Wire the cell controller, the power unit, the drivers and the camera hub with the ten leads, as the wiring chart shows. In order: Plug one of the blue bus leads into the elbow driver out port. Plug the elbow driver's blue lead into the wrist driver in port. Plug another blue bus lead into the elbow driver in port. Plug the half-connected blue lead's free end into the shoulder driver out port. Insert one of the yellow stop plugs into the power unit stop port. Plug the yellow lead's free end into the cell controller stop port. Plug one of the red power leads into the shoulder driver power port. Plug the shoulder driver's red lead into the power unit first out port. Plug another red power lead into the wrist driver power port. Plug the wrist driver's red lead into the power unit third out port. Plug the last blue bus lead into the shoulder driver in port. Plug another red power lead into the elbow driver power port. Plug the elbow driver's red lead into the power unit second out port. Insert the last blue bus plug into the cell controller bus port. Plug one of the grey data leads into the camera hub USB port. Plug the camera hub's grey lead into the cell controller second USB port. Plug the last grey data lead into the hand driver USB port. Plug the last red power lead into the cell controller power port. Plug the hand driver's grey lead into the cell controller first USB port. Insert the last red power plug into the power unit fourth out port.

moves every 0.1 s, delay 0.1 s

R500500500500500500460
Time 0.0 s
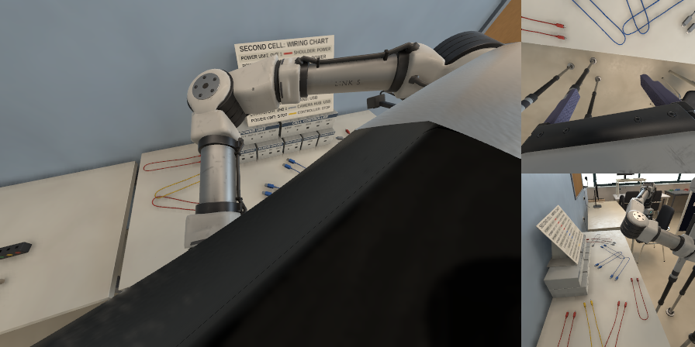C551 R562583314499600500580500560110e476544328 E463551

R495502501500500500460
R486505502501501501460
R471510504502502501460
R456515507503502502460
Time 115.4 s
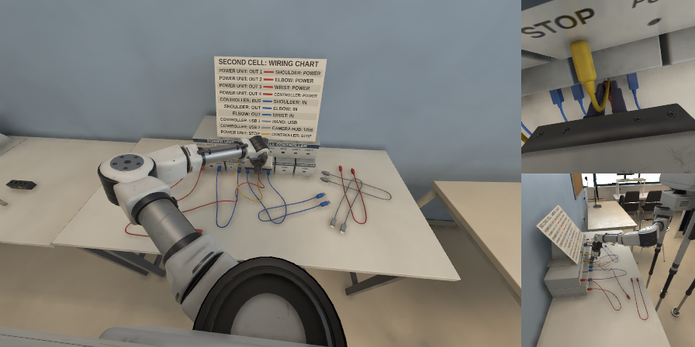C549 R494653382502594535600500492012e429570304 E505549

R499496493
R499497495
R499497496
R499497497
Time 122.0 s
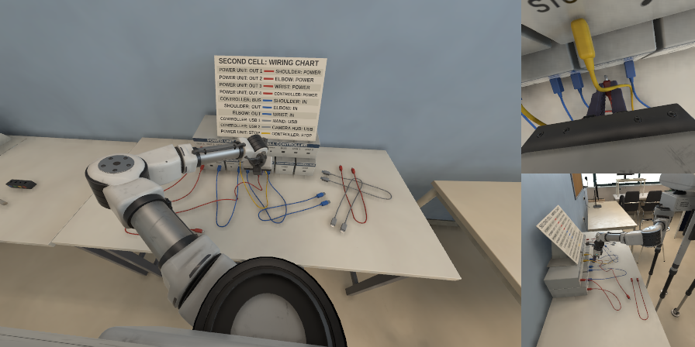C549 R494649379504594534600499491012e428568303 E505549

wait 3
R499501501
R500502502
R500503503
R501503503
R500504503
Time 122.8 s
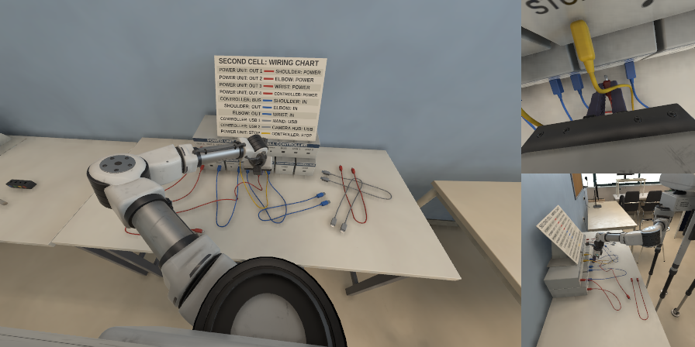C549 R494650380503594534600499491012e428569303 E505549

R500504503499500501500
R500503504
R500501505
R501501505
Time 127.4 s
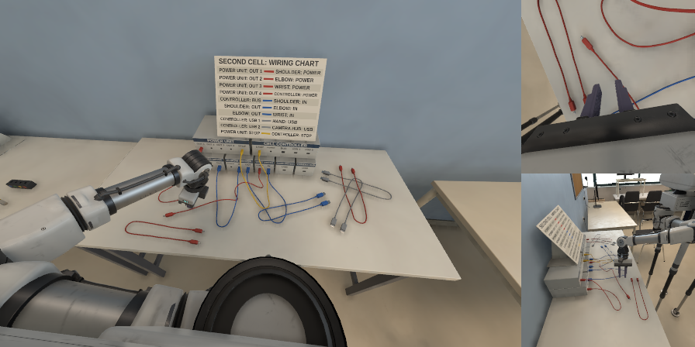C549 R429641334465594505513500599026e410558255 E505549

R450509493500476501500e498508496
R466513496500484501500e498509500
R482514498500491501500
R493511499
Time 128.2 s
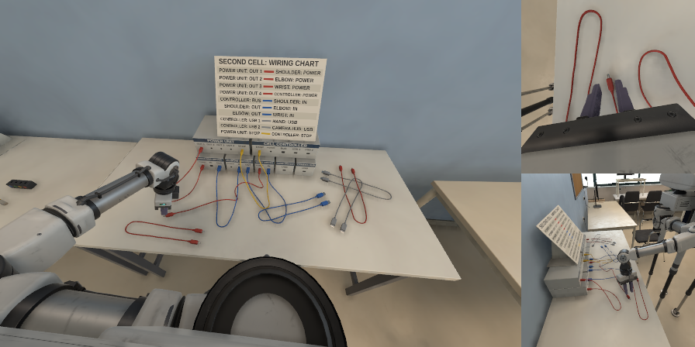C549 R405647331466593491473500596026e409563253 E505549

hold
hold
R500506500
R500512500500499500500
R500518500
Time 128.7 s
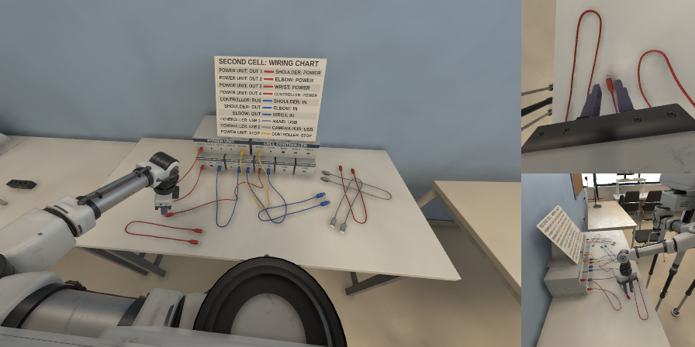C549 R405648331465593491473500596026e409563253 E505549

R500520501500499499500
R499519501500499500500
R500515500e500505504
R500509500
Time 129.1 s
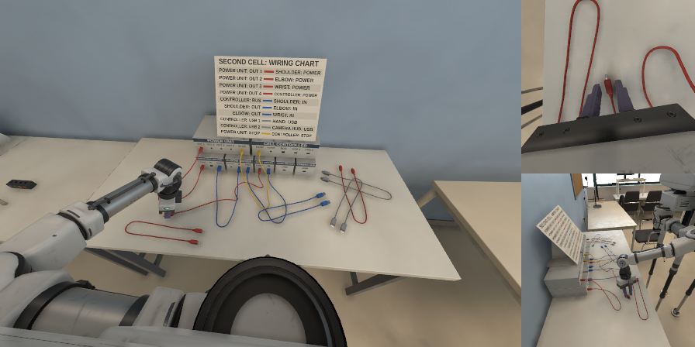C549 R405656331466594490472500596026e408569255 E505549

R500505500
hold
hold
R500500500500500500474
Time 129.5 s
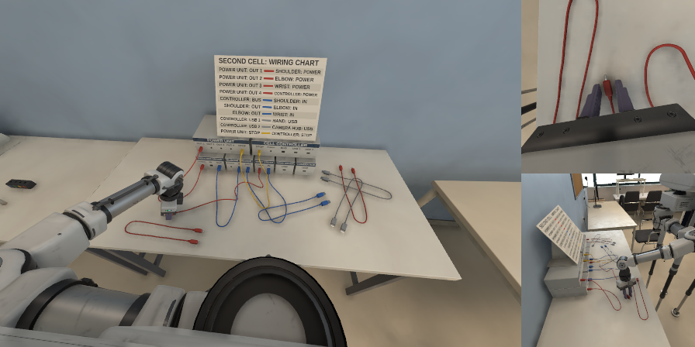C549 R405658331466593490471500596026e408569256 E505549

hold
hold
hold
hold
hold
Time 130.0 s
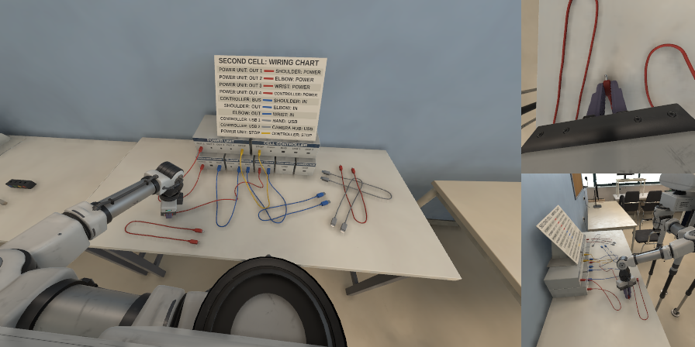C549 R405658331466593490471500596012e408569256 E505549

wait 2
R501495500
R501490501500502500500
R503479503500507500500
R506469506500514500500
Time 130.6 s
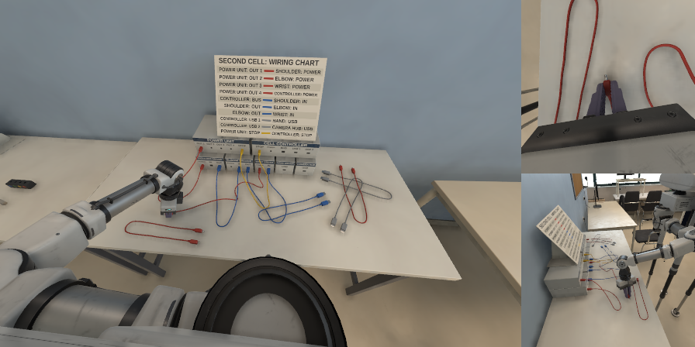C549 R406656331466593490472500596012e409568255 E505549

R509458510500523500500e503473489
R512452513500531500500e505469487
R518452517500536500500e506471488
R524459521500539500500e505479490
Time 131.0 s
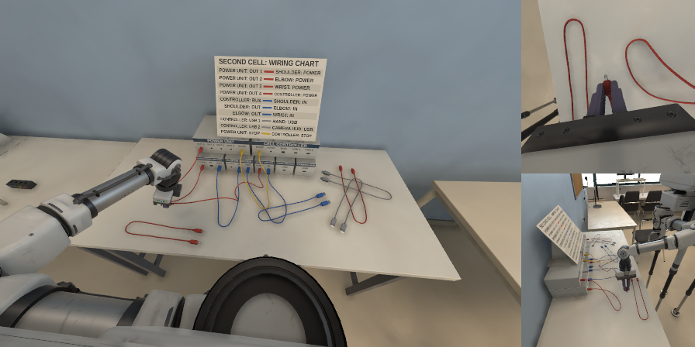C549 R410638336464593504509500600012e410555250 E505549

R533469526500540500500e504487500
R541480530500540500500e502494508
R549488533500541500500e501501517
R552493535501541500500e501505523
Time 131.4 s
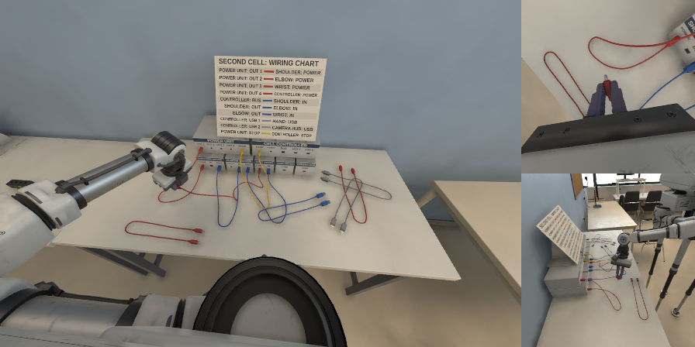C549 R422627345470593520556500583012e412552251 E505549

R550496537501540500500e500509526
R546496540501540500500e501511530
R536498545500539500500e502515534
R525500549500537500500e504518537
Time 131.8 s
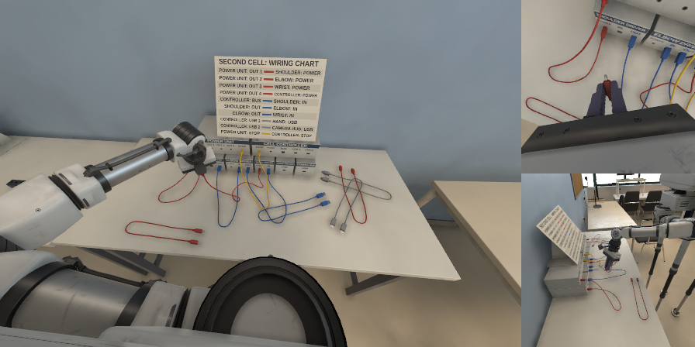C549 R442625360486593534592500538012e412555261 E505549

R514504549501529500500e506520537
R508507546501521500500e507519534
R504510537501512500500e508515530
R502510528500505500500
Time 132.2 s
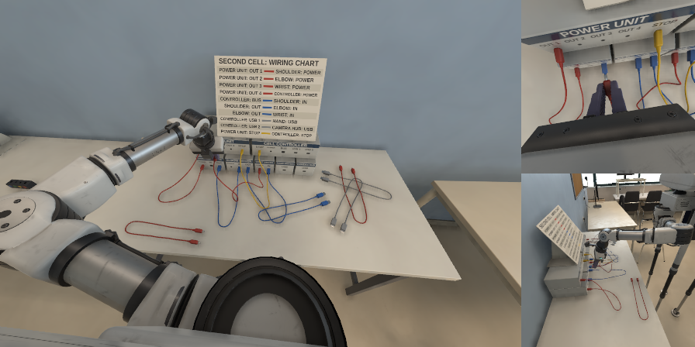C549 R450626380502593536600500496012e414562277 E505549

R500508519
R500505512
R500502506
hold
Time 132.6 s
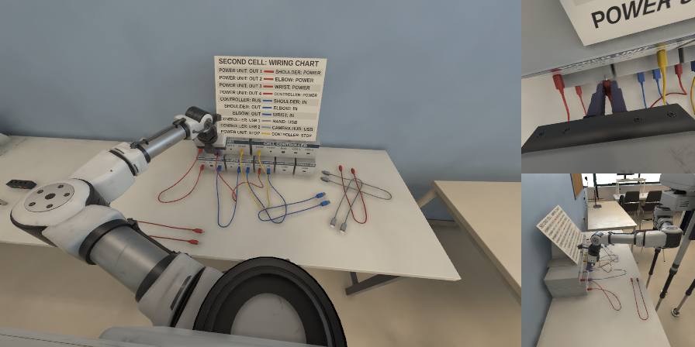C549 R450629389504593536600499492012e417566285 E505549

hold
hold
R500500500
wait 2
R500500501
R500501503
R500503504
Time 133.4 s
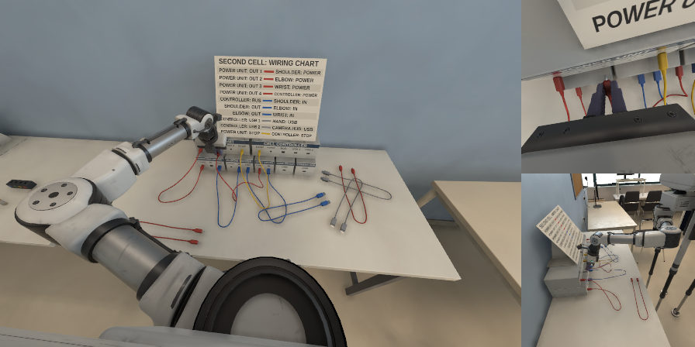C549 R450629390503593536600500492012e417566285 E505549

R500503504
R501503504501501501500
R501503504
R501502505
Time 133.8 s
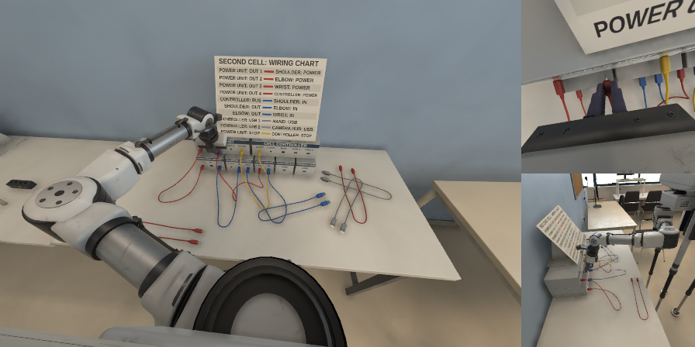C549 R450630392503593537600500491012e418567287 E505549

R500501505
R500500505
R500500506
R501500506
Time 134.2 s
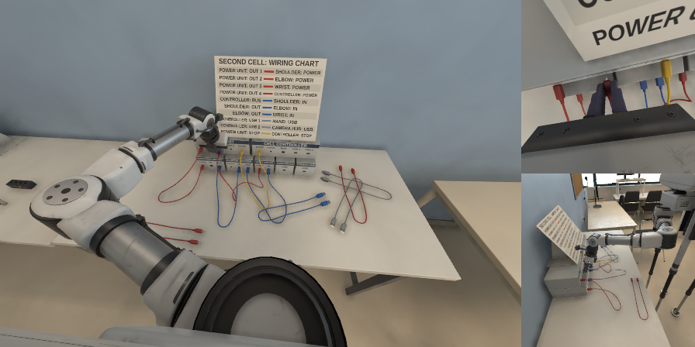C549 R450631394503593537600501491012e418568288 E505549

R501500507
R501500508
R501500509
R501500510e504498507
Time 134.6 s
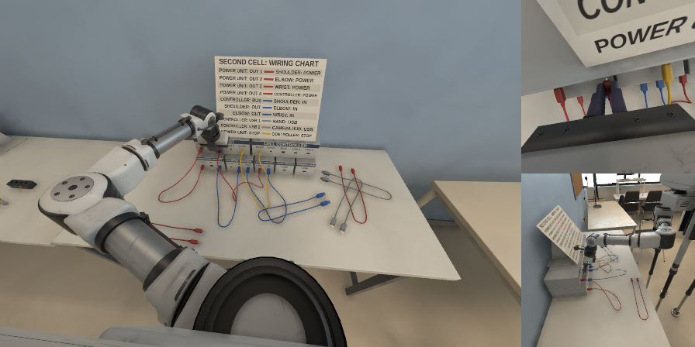C549 R451631395503593536600500491012e419568291 E505549

R501500512
R501500510
R500500501501500500500
hold
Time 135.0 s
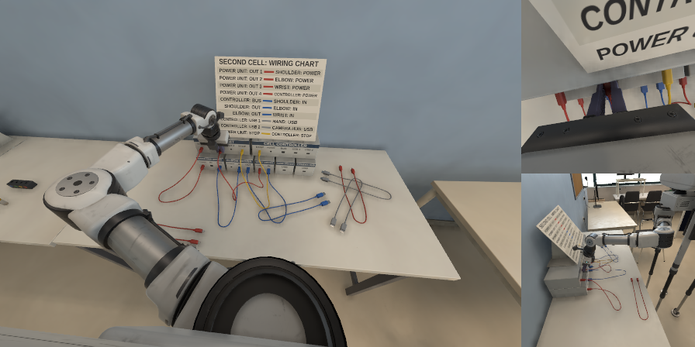C549 R451631397503594535600500491012e420568293 E505549

hold
hold
hold
hold
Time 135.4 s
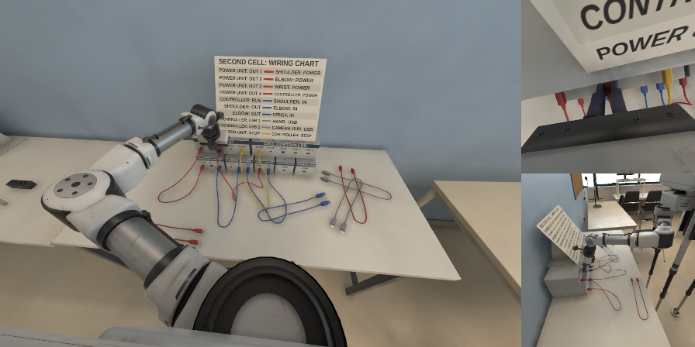C549 R451631396503593536600500491012e420567291 E505549

R500500500502500500500
R500500499
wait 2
R500499499500500499511
hold
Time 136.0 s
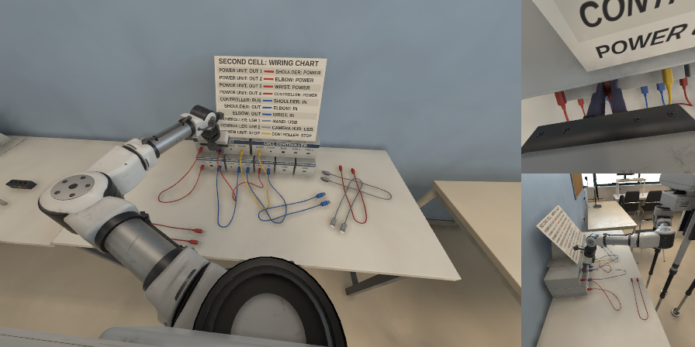C549 R451631396503593537600501491012e419568290 E505549

hold
hold
hold
hold
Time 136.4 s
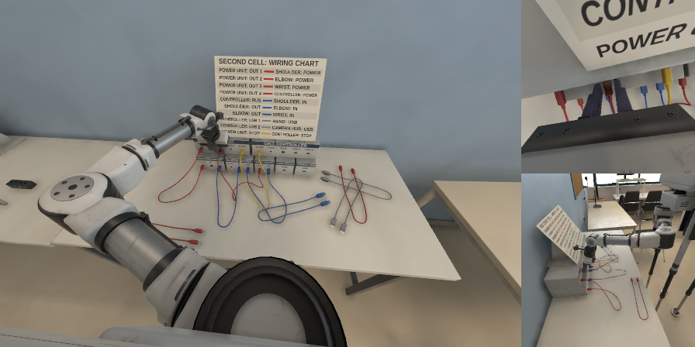C549 R451631396503593537600500491023e419568290 E505549

R500499498
R500496495
R499491488500501500500
R498487479499502500500
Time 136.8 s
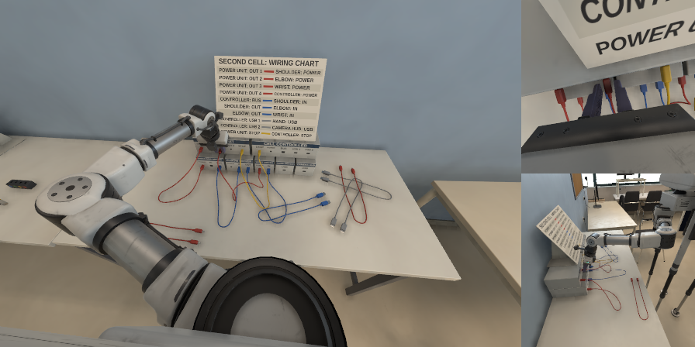C549 R451630395503593537600500491023e419567289 E505549

R497485467499505500505e488488470
R496487455500508500500
R499491448500512500500
R506497446499514500500e486500453
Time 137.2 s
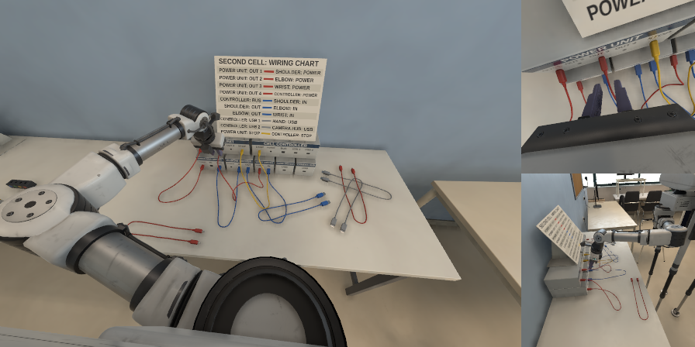C549 R450625382505593537599500485023e414564277 E505549

R520503454499516500500e491501465
R539506466499516500500e496503485
R556509479499517500500e501502507
R566511488499517500500e505501524
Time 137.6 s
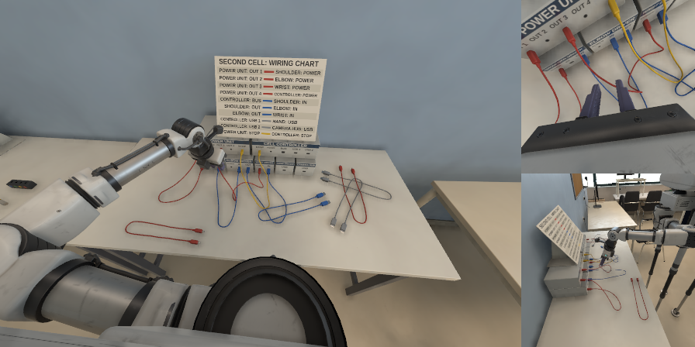C549 R458625364513593535593501464028e410564264 E505549

R571512492499516500500e509503536
R573512493500516499500e513505542
R573512493500516499500e516506545
R573512493500516500500e521505549
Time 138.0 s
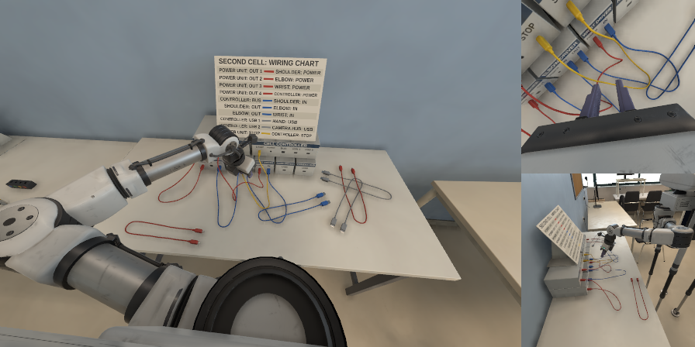C549 R486629359520593530583500444028e413565276 E505549

R573511493499516500500e526505552
R573511493499516500500e530506552
R572511493500516500500e536508552
R572512493500516500500e542508551
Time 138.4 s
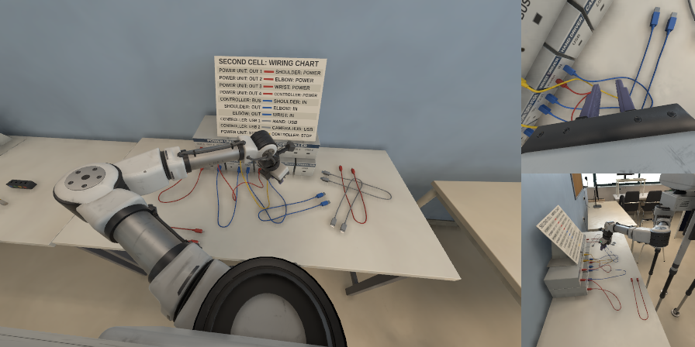C549 R516634357526593524567500426028e424567298 E505549

R572511494500516500500e547509549
R570511495500516500500e548510544
R562513496500514499500e546511536
R548516498500511499500
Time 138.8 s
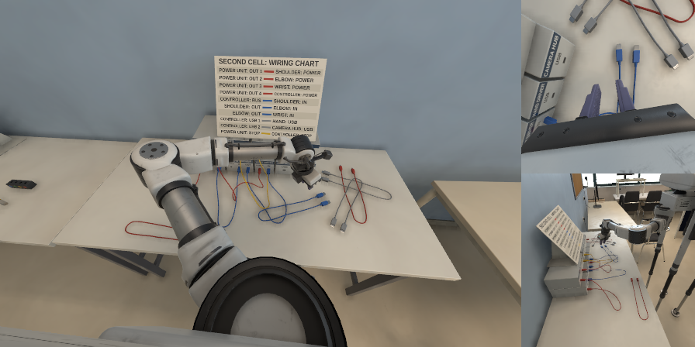C549 R549640354531594516546500411028e448572322 E505549

R531516501500508500500
R515515502
R505512501500502500500
R501507501
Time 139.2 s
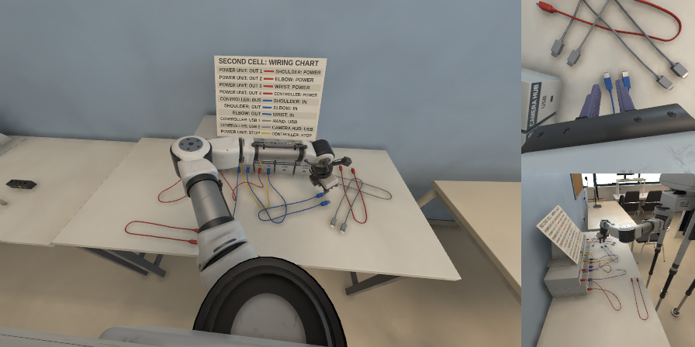C549 R560645354532594513538499407028e455575326 E505549

hold
R500501500
hold
hold
hold
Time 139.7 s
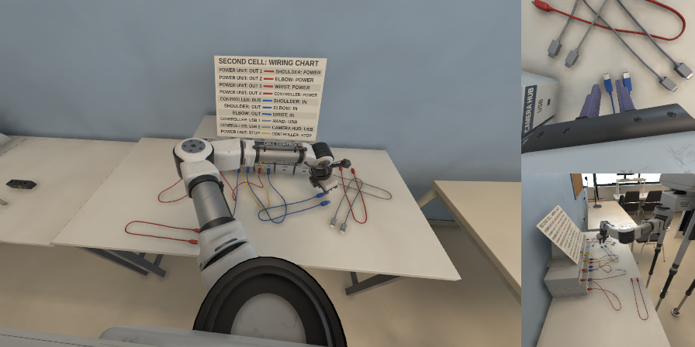C549 R560647355533594512537500407028e455577327 E505549

R499506500
R499512501
R499518501
R499520501e503508501
R499519500e503507501
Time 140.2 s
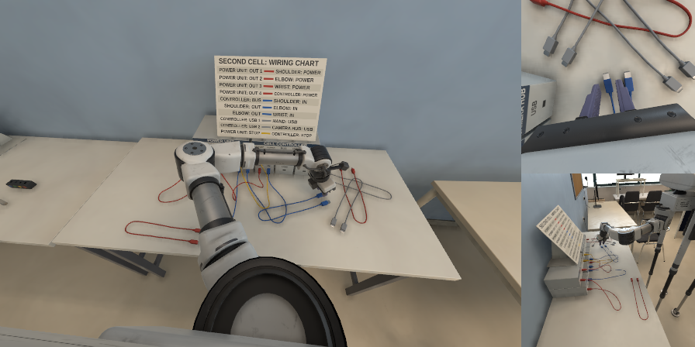C549 R560652355533594512537499407028e456580327 E505549

R499515501e500506500
R499510500
R500505500
hold
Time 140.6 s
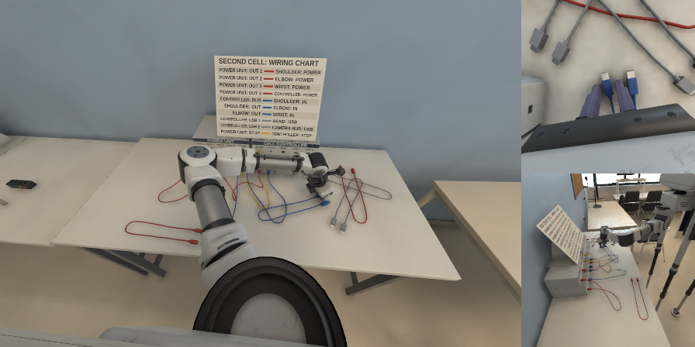C549 R560658355533594512537499407028e456582327 E505549

hold
R500501500
R500501500500500500472
hold
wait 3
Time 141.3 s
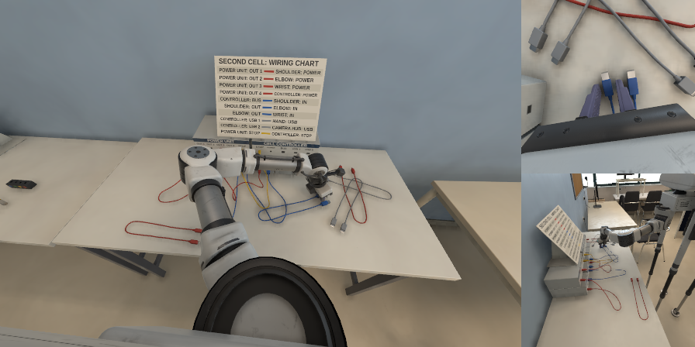C549 R560658355533594513537500407028e456582327 E505549

hold
hold
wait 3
R500497499
R500490499500499500500
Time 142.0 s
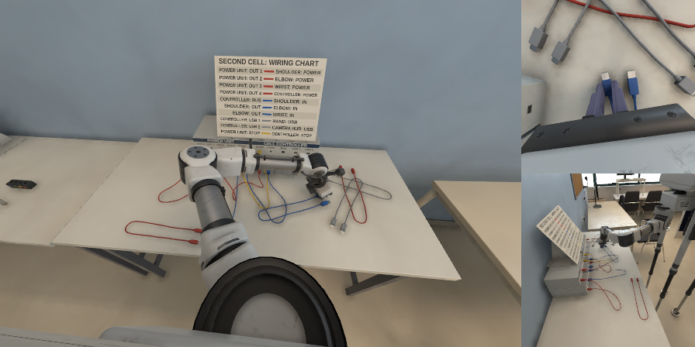C549 R560658355533594513537500407014e456582327 E505549

R499477500500497500500
R498464500500495500500
R496452499500492500500e496472497
R494446498500489500500e494467495
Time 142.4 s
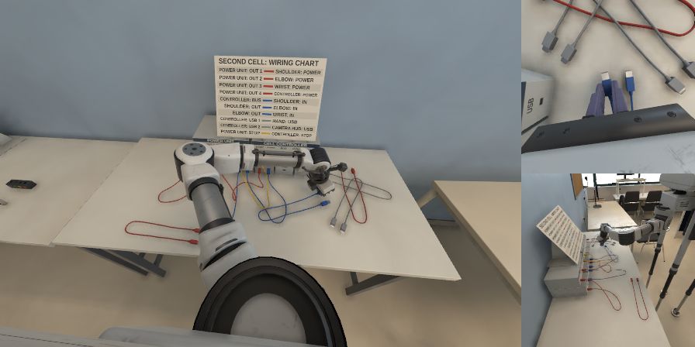C549 R559650355532594514541500409014e455578326 E505549

R485451498500487500500e485468489
R472462499500486500500e477476483
R456476501500486500500e465484474
R443488503500486499500e457491465
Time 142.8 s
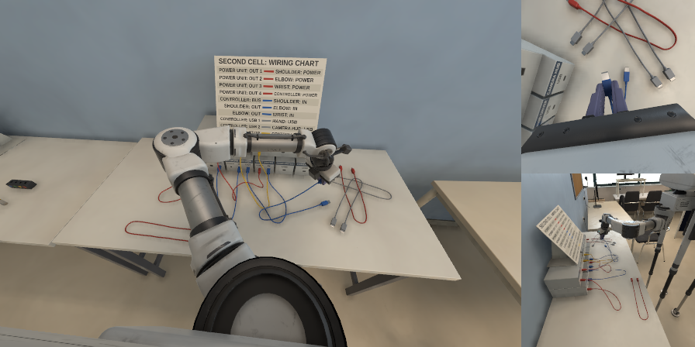C549 R553630354529594520556500417014e449566322 E505549

R434497505500486500500e452497458
R430499507500486500500e455499454
R429500507500486500500e460500452
R429501507500485500500e463502450
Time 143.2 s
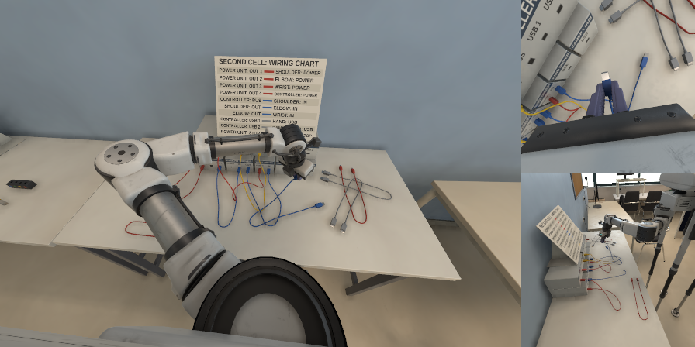C549 R527627356525593526572500430014e430564305 E505549

R429501506500485500500e470501451
R429500506500486500500e474501451
R429500507500486500500e479500453
R429500507500486500500e483502456
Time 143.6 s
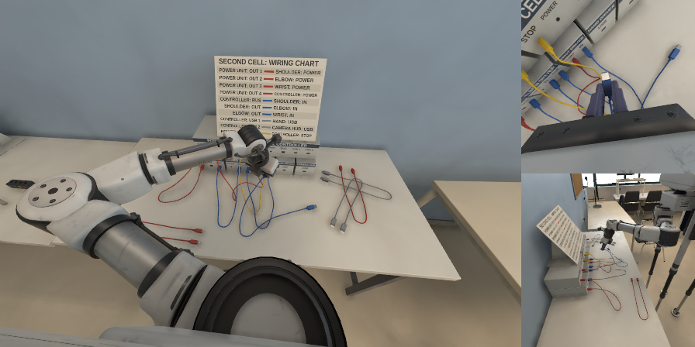C549 R498627358520593531585500447014e417565284 E505549

R428501506500485501500e487503460
R429500506500485501500e490504465
R429500506500486501500e492501467
R430500507500486500500e495501474
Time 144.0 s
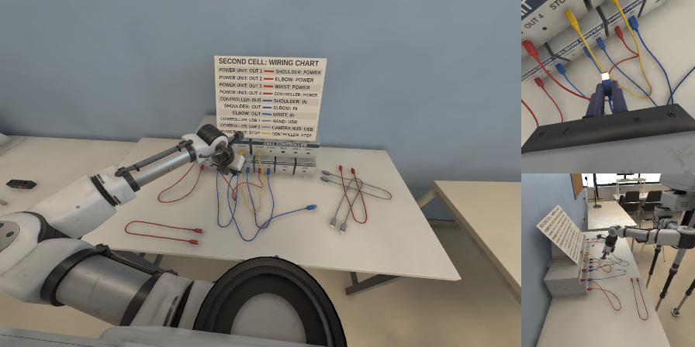C549 R465627361512593534595500468014e410566264 E505549

R435501510500486500500e497502483
R443503513500487500500e498505492
R459509518500490501500e500506505
R475516521500492501500e501508513
